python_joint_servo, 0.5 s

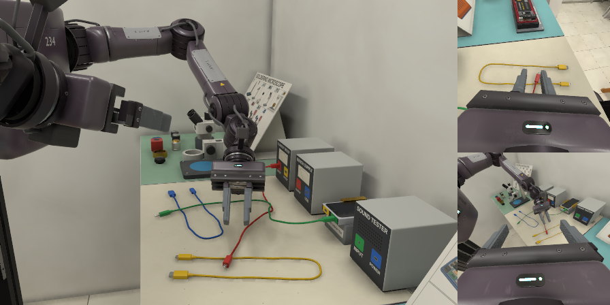R joints -29 73 54 118 -66 53 -120, 396 -258 337, 20 92 -34, 97 -24 -7, 110. L joints 97 37 -127 97 -7 23 -106, 514 -16 86, 6 -80 -60, -100 -7 0, 28. Torso joints 674. Base. Camera 590 -699 433, -13 95 -30, 99 13 0
right.servo_j([-0.513, 1.274, 0.944, 2.061, -1.155, 0.931, -2.095])
right.gripper.move(0.110)
left.servo_j([1.697, 0.638, -2.212, 1.685, -0.115, 0.396, -1.843])
left.gripper.move(0.028)
torso.move(0.674)
base.move(0.000, 0.000, 0.000)

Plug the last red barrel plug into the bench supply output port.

right.servo_j([-0.511, 1.273, 0.946, 2.064, -1.156, 0.932, -2.092])
left.servo_j([1.603, 0.519, -2.203, 1.499, -0.136, 0.609, -2.004])
